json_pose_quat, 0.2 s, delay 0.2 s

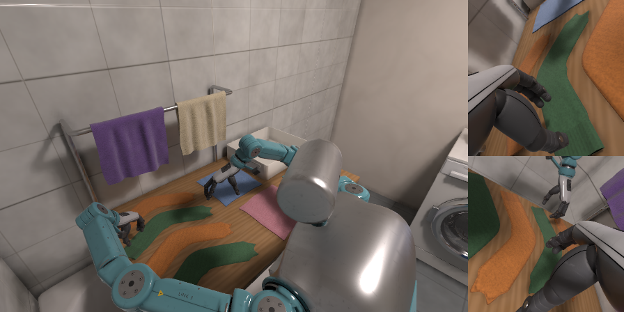R 528 -39 167, 2 2 -100, 59 80 3, 96, tips 15 -12 123, 21 106 124, 4 106 125. L 707 260 63, 0 0 -100, -43 90 0, 54, tips 15 -12 124, 21 -81 125, 4 -82 125. Base. Camera 30 456 762, 57 -64 -51, -75 -66 -1
{"right": {"position": [0.528, -0.039, 0.167], "rotation": [0.006, 0.313, 0.950, 0.013], "gripper": 0.096, "thumb": [0.015, -0.012, 0.123], "index": [0.021, 0.106, 0.124], "middle": [0.004, 0.106, 0.125]}, "left": {"position": [0.707, 0.260, 0.063], "rotation": [0.000, -0.222, 0.975, 0.001], "gripper": 0.054, "thumb": [0.015, -0.012, 0.124], "index": [0.021, -0.081, 0.125], "middle": [0.004, -0.082, 0.125]}, "base": [0.000, 0.000, 0.000]}

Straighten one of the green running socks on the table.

{"right": {"position": [0.525, -0.043, 0.163], "rotation": [-0.001, 0.311, 0.950, 0.002]}, "left": {"position": [0.707, 0.260, 0.062], "gripper": 0.055, "index": [0.021, -0.081, 0.126], "middle": [0.004, -0.081, 0.125]}}
